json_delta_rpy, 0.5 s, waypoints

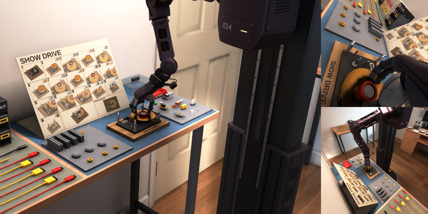R 122 -404 58, 2 -1 -100, 94 -34 3, 39, tips 8 12 104, 21 65 105, 4 63 105, -8 34 49, -18 33 45. Base. Camera 1024 763 754, -59 -69 -41, -78 63 6

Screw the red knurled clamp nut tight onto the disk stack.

{"arm": {"position": {"x": -1.6, "y": 1.3, "z": 0.0}, "rotation": {"roll": 0.4, "pitch": 0.1, "yaw": 32.2}, "grip": 0.48, "thumb": {"thumb_x": 4.5, "thumb_y": 0.9, "thumb_z": 0.0}, "index": {"index_x": -1.0, "index_y": 0.1, "index_z": 0.0}, "middle": {"middle_x": 0.5, "middle_y": 2.3, "middle_z": 0.0}, "ring": {"ring_x": -0.5, "ring_y": -0.3, "ring_z": 5.5}, "little": {"little_x": 0.1, "little_y": -0.6, "little_z": 5.0}}, "base": {"forward": 0.0, "left": -0.3, "turn_left": 0.0}}
